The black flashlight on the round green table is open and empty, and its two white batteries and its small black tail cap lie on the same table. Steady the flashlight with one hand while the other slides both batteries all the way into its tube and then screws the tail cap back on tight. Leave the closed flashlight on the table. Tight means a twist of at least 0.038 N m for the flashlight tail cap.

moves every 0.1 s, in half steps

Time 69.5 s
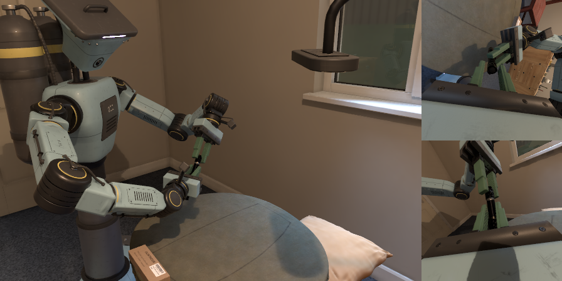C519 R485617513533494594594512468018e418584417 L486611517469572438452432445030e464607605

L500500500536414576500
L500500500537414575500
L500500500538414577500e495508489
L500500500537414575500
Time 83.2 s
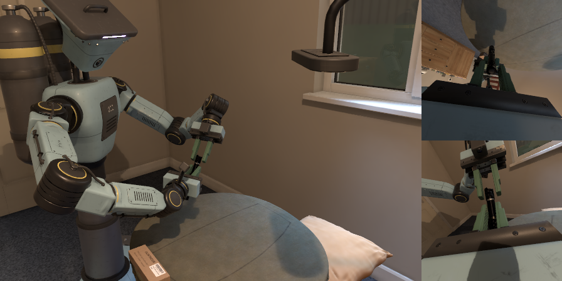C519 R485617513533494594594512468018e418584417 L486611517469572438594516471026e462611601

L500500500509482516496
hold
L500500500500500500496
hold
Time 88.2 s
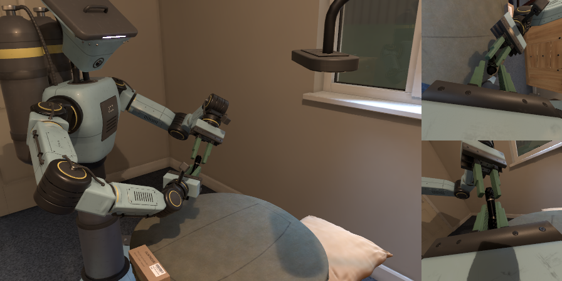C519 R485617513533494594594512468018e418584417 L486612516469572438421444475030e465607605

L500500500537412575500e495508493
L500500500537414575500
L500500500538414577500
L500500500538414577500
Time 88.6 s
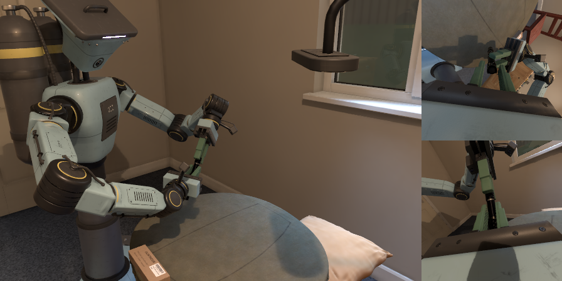C519 R485617513533494594594512468018e418584417 L486612516469572438492433426030e464608604

L500500500537414575500
L500500500537414575500e493510492
L500500500537414575500
L500502500537414575500
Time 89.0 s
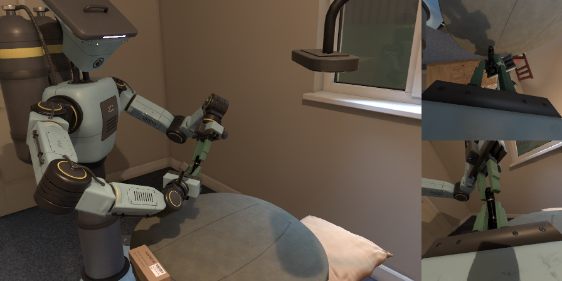C519 R485617513533494594594512468018e418584417 L486611516469572438568472433030e463609603

L500500500538412577500
L500500500536418572496
L500500500523450545500
L500500500509482516496
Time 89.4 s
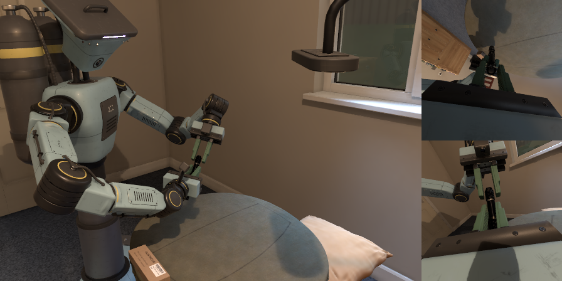C519 R485617513533494594594512468018e418584417 L486612516469572438595523478026e463610602

hold
L498500501500500500496
hold
L500500500500500500496
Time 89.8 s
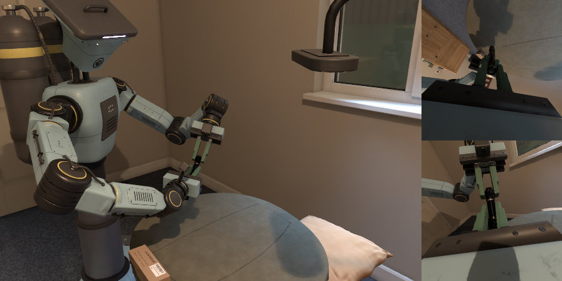C519 R485617513533494594594512467018e418584417 L485612516469572438595524480020e463610602

hold
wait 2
L500500500483536470500e499502498
L500500500468572437500
L500500500463586425500
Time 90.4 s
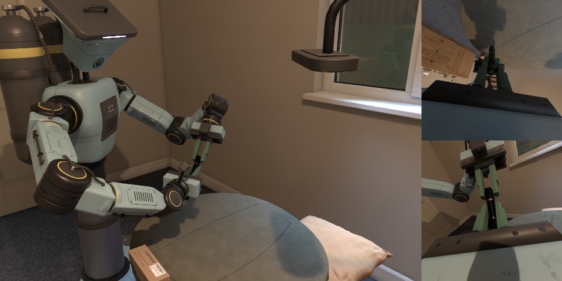C519 R485617513533494594594512468018e418584417 L485612516468572438589500455020e463610602

L500500500462586423500
L500500500463584425500
L500500500462584423500
L500500500462586423500e502498504
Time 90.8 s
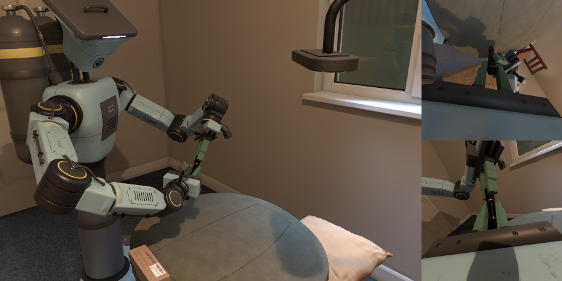C519 R485617513533494594594512468018e418584417 L485612516469572438530446422020e464608604

L500500500463586425500
L502500499463586425500
L500500500462586423500
L500500500462586423500
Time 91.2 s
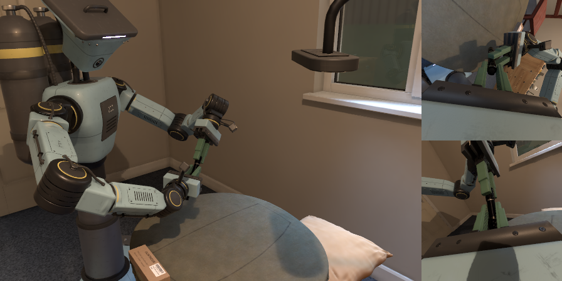C519 R485617513533494594594512468018e418584417 L485612516469572438449432447020e465607605

L500500500463586425500
L500500500463588425500e500500500
L500500500463588425500
L500500500463586425500
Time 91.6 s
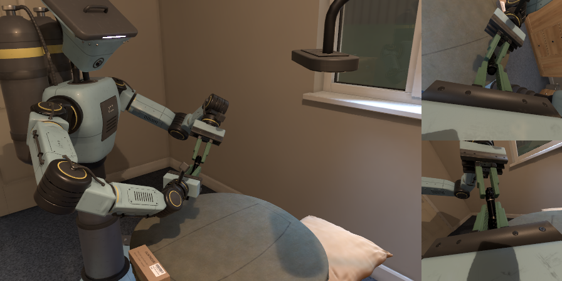C519 R485617513533494594594512468018e418584417 L485612516468572438406469512020e465606606

L500500500462586423500
L500500500462586423500
L500500500462586423500
L502500499463586425500
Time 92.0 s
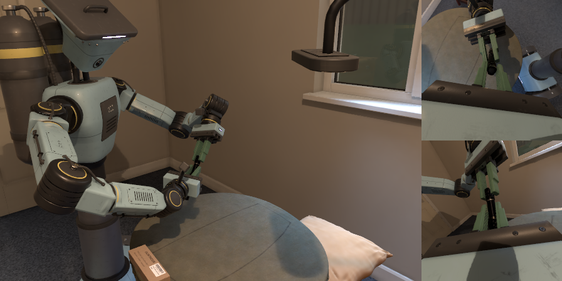C519 R485617513533494594594512468018e418584417 L485612516469572438432529568020e466605607

L502500499462586423500e500500500
L500500500462586423500
L500500500462586423500
L500500500463586425500
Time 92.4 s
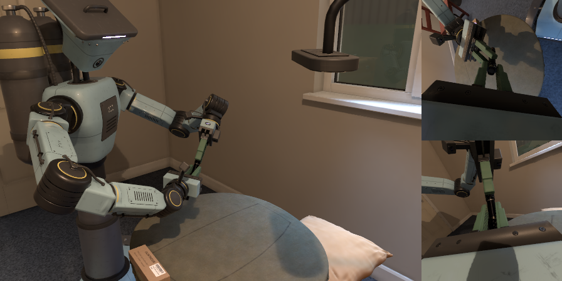C519 R485617513533494594594512468018e418584417 L485612516469572438510567573020e466605607

L500500500465580430510
L500500500477550455500
L500500500491518482500
hold
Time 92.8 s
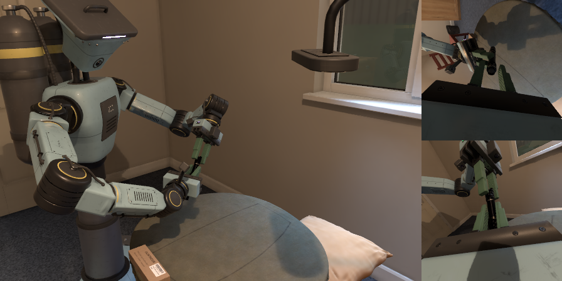C519 R485617513533494594594512468018e418584417 L485612516469572438557566548030e466604608

L500500500502494506500
L500500500515464533500
L500500500529432560500e497506493
L500500500537418574500
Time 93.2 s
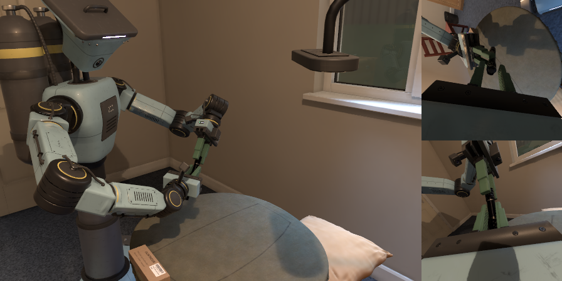C519 R485617513533494594594512468018e418584417 L485612516469572438527569567030e466605608

L500500500537414575500
L500498500537414575500
L500500500537414575500
L500500500537414575500e498506494
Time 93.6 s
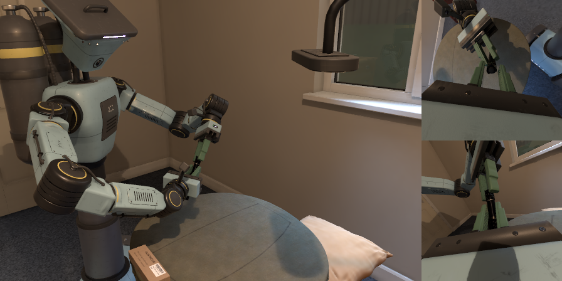C519 R485617513533494594594512468018e418584417 L485612516469572438447541574030e466605607

L500500500537414575500
L500500500536412578500
L500500500537412575500
L500500500537412575500
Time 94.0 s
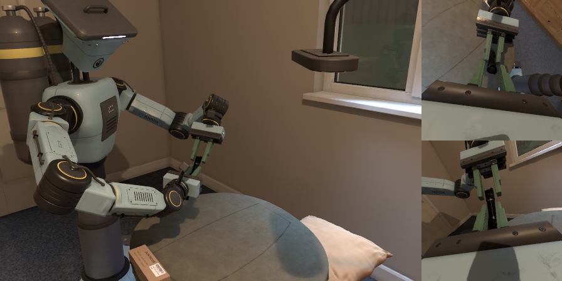C519 R485617513533494594594512468018e418584417 L485612516469572438405482527030e465606606

L500500500537412575500e495506493
L500500500536414576500
L500500500536414578500
L500500500538414577500
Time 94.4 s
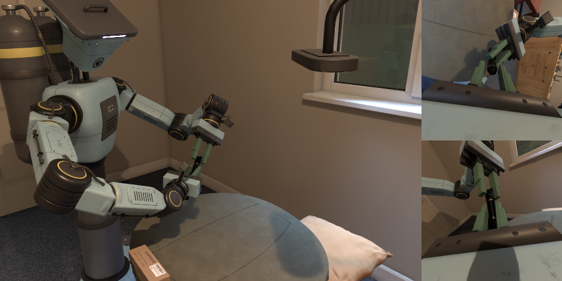C519 R485617513533494594594512468018e418584417 L486612516469572438435436459030e464607605

L499500498537414575500
L500500500537412575500e496508491
L500500500537412575500
L498500501537414575500
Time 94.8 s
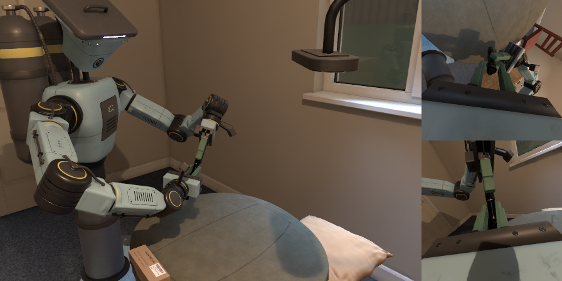C519 R485617513533494594594512468018e418584417 L485612516469572438514438422030e464608604

L500500500537414575500
L500500500538414577500
L500502500536414578500e493510488
L500502500536414576500
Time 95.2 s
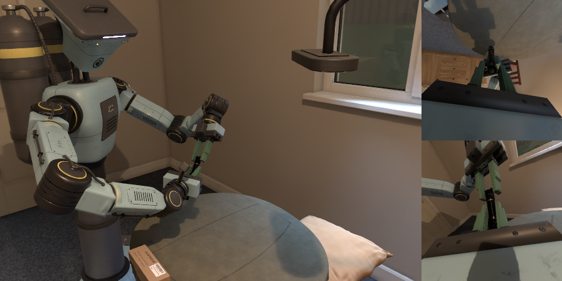C519 R485617513533494594594512468018e418584417 L485612516469572438582487444030e463610602

L500500500535420570496
L500498500523450545500
L500500500509480518496
hold
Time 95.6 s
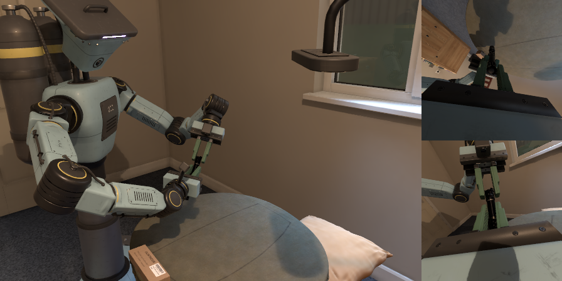C519 R485617513533494594594512468018e418584417 L486612516469572438595524480022e462610601

L498500501500500500496
hold
L500500500499500498496
hold
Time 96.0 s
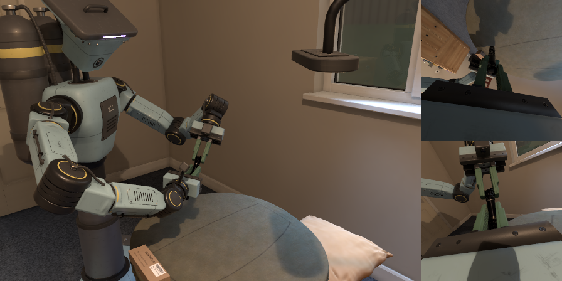C519 R485617513533494594594512468018e418584417 L485612516469572438595524480020e462610601

hold
hold
L500500500485536469500
L500500500471572439500
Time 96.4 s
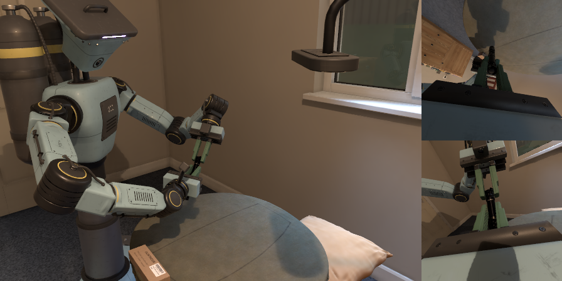C519 R485617513533494594594512468018e418584417 L485612516469572438592508462020e462610602

L500500500463586425500e504496505
L500500500462586423500
L500500500462586423500
L502498499462586423500
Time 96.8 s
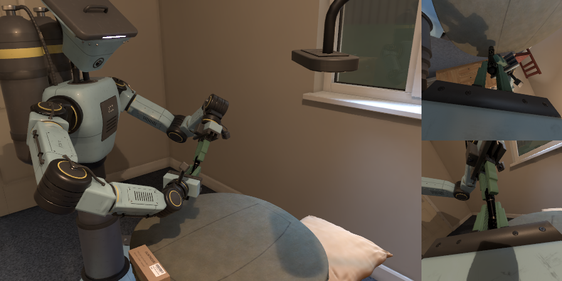C519 R485617513533494594594512468018e418584417 L485612516468572438540451422020e464609603

L502500499462586423500
L500500500463584425500
L500500500461586425500e500500504
L500500500460588423500
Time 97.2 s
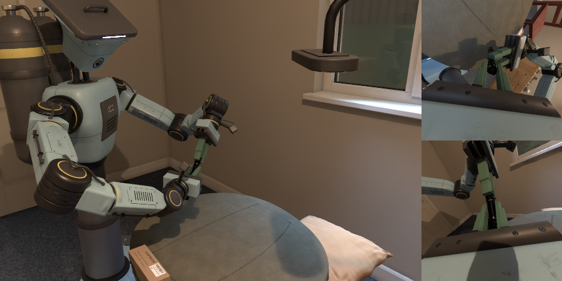C519 R485617513533494594594512468018e418584417 L485612516468572438458431441020e464607605

L500500500463586425500
L500500500463586425500
L500500500463586425500
L500500500463586425500
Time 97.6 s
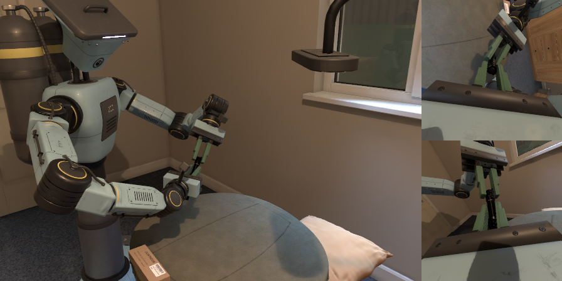C519 R485617513533494594594512468018e418584417 L485612516469572438407462503020e465606606

L500500500463586425500e499502503
L500500500463586425500
L500500500462586423500
L501500502462586423500
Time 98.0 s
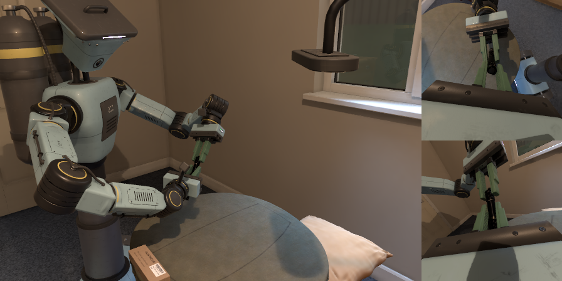C519 R485617513533494594594512468018e418584417 L485612516468572438426522563020e465606606

L503500501462586423500
L502500499463586425500
L502500499463584425500
L500500500462586423500e498502501
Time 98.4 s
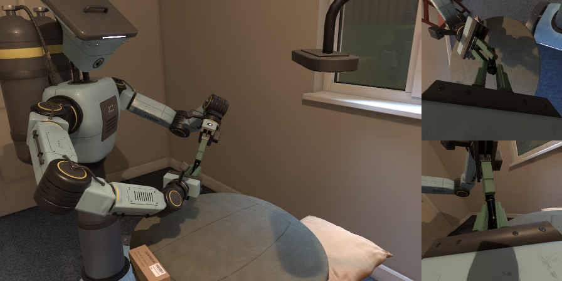C519 R485617513533494594594512467018e418584417 L485612516468572438499565576020e466604607

L500500500462586423500
L500500500464580428510
L500500500477550455500
L500500500491520482500
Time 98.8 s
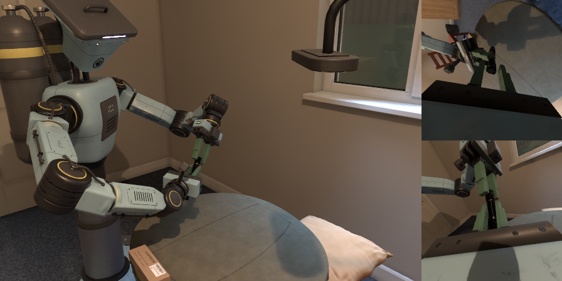C519 R485617513533494594594512468018e418584417 L485612516469572438557566549030e466604608

hold
L500500500502494506500
L500500500515464533500
L500500500529432560500
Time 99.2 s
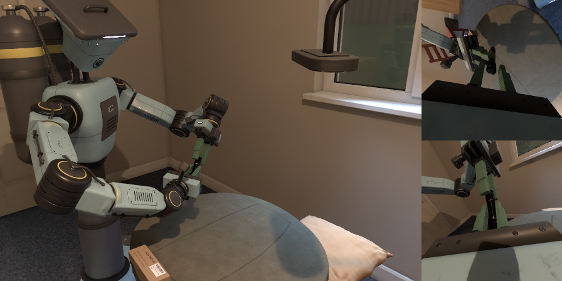C519 R485617513533494594594512468018e418584417 L485612516469572438537569562030e466604608

L500498500536416572500e498506494
L500500500537414575500
L499500498536414576500
L500500500536412578500
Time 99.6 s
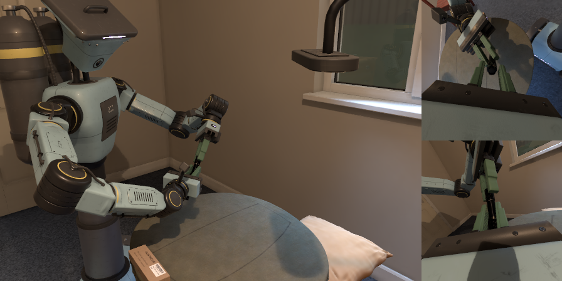C519 R485617513533494594594512468018e418584417 L485612516469572438456547576030e466605607

L500500500537414575500
L500500500537414575500
L500500500537414575500e495506493
L500500500537414575500
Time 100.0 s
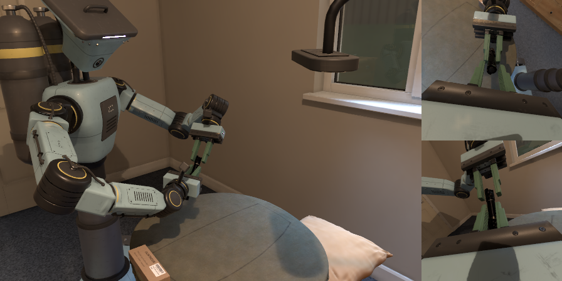C519 R485617513533494594594512468018e418584417 L485612516469572438407489535030e465606606

L500500500537412575500
L500500500537412575500
L498500501536412578500
L498500501536414578500
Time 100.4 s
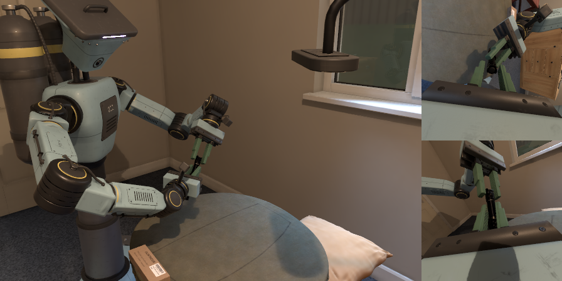C519 R485617513533494594594512468018e418584417 L485612516469572438428439466030e465607606

L500500500537414575500e496508491
L500500500537414575500
L499500498537414575500
L500500500537414575500
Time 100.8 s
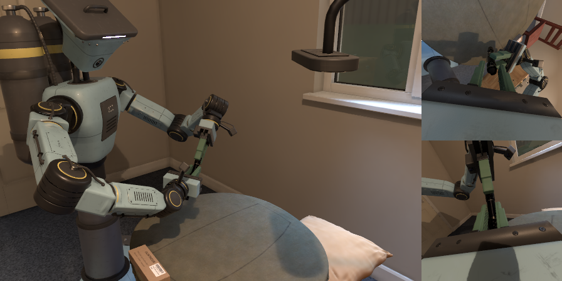C519 R485617513533494594594512468018e418584417 L485612516469572438503435424030e464608604

L500500500537414575500
L500500500537414575500e494508490
L500500500537414575500
L500502500538412577500
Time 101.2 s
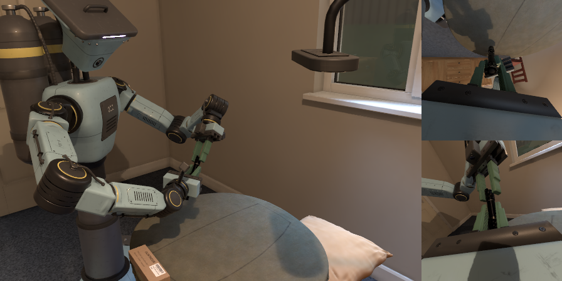C519 R485617513533494594594512468018e418584417 L485612516469572438575479438030e463609603

L500500500538412577500
L500500500535420570496
L500500500523450545500
L500500500507480517496
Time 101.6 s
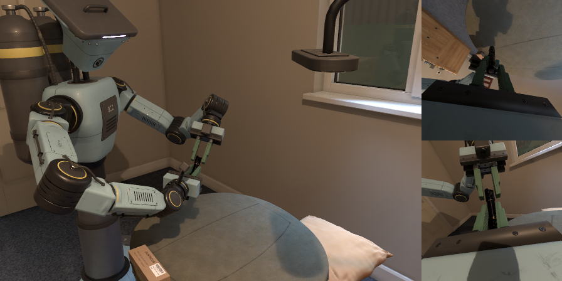C519 R485617513533494594594512468018e418584417 L485612516469572438595524480023e463610602

hold
L500500500500500500496
hold
L500500500500500500496
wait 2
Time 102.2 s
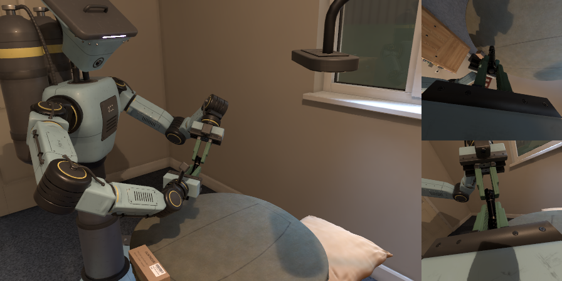C519 R485617513533494594594512467018e418584417 L485612516469572438595524480020e462610602

hold
L500500500485536469500e501500497
L500500500470572437500
L500500500463586425500
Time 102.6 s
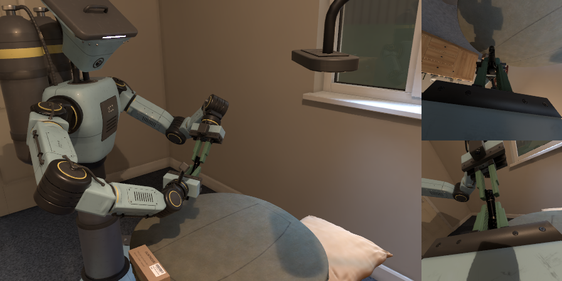C519 R485617513533494594594512468018e418584417 L485612516468572438585492448020e463610602

L500500500463586425500
L500500500462586423500
L500500500462584423500
L500500500462586423500e502498504
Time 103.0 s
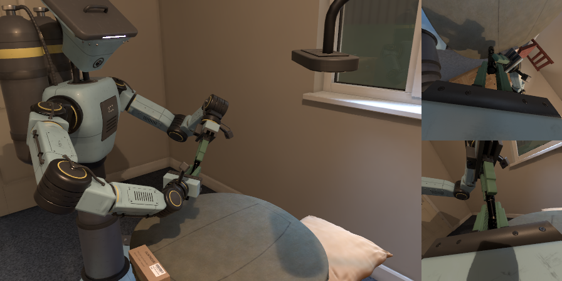C519 R485617513533494594594512468018e418584417 L485612516469572438521442421020e464608604

L502498499462586423500
L502500499463586425500
L500500500463586425500
L500500500463586425500
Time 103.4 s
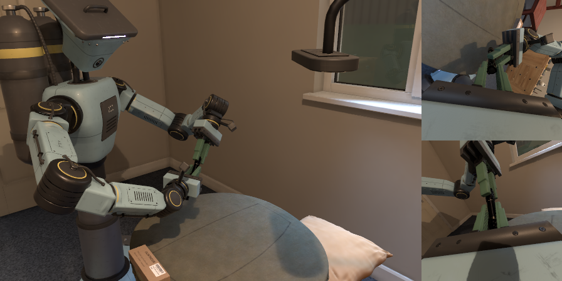C519 R485617513533494594594512468018e418584417 L485612516469572438441435453020e465607605

L500500500460586423500
L500500500460586423500e499502503
L500500500463586425500
L500500500464586424500
